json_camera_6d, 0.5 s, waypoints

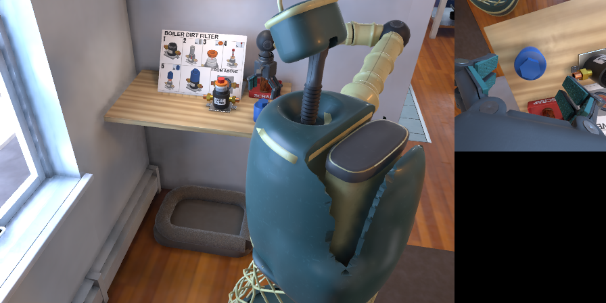R 157 -254 1745, 0 79 61, -74 -41 53, 112. Base. Camera 987, 0 -80 -60
{"arm": {"position": [0.157, -0.254, 1.745], "rotation": [-0.667, 0.451, -0.592, -0.745, -0.406, 0.529], "gripper": 0.112}, "base": [0.000, 0.000, 0.000]}

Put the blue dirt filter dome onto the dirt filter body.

{"arm": {"position": [0.156, -0.183, 1.800], "rotation": [-0.661, 0.455, -0.597, -0.751, -0.399, 0.527], "gripper": 0.107}, "base": [0.000, 0.000, 0.000]}
